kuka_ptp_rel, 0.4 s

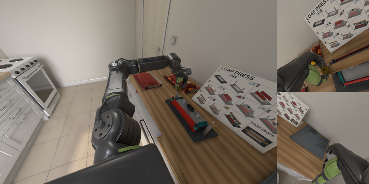R joints 155 72 -91 123 -68 107 -126, 280 -285 365, 0 0 -100, 100 0 0, 96, tips 15 -12 123, 21 106 124, 4 106 125, -12 107 122, -28 104 102. L joints 122 81 -116 93 84 -61 19, 493 493 135, -1 0 -100, -99 -10 1, 22, tips 15 -28 124, 24 -65 125, 6 -64 125, -10 -41 57, -21 -40 52. Torso joints 396. Base. Head 71 37. Camera 48 83 499, 26 75 -61, 94 -33 0

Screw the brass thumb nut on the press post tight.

R: PTP_REL {A1 0.00, A2 -0.09, A3 0.00, A4 -0.06, A5 0.01, A6 0.00, A7 0.02}
L: PTP_REL {A1 -3.98, A2 -5.95, A3 0.05, A4 -19.26, A5 33.82, A6 -5.76, A7 -57.57}
L: GRIP(6.8)
L: SET_thumb({thumb_x -0.2, thumb_y -4.9, thumb_z -1.9})
L: SET_index({index_x -0.8, index_y 1.8, index_z -0.1})
L: SET_middle({middle_x 0.0, middle_y 1.3, middle_z -0.1})
L: SET_ring({ring_x -0.9, ring_y -1.7, ring_z -0.6})
